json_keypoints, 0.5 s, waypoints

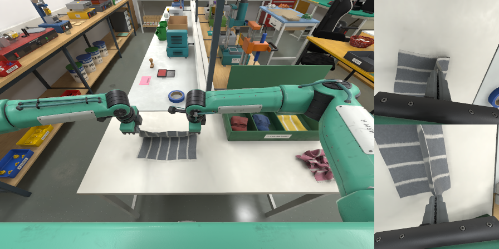R 554 -29 112, 23 1 -97, 97 0 23, 2. L 554 233 111, 23 0 -97, 97 1 23, 2. Base. Head 0 49. Camera 134 1 632, 66 0 -75, 0 -100 0
{"right": {"points": [527.1, -29.9, 229.3, 543.7, -29.1, 109.9, 565.1, -29.2, 114.9]}, "left": {"points": [526.5, 233.5, 228.2, 564.5, 233.2, 113.9, 543.4, 233.1, 109.0]}, "base": [0.0, 0.0, 0.000], "head": [-0.001, 0.849]}

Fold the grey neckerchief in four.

{"right": {"points": [472.5, -29.2, 180.8, 502.9, -28.5, 64.0, 526.2, -28.6, 72.7]}, "left": {"points": [472.2, 233.2, 180.2, 523.5, 232.7, 71.3, 504.8, 232.6, 64.3]}, "base": [0.0, -0.1, 0.000]}
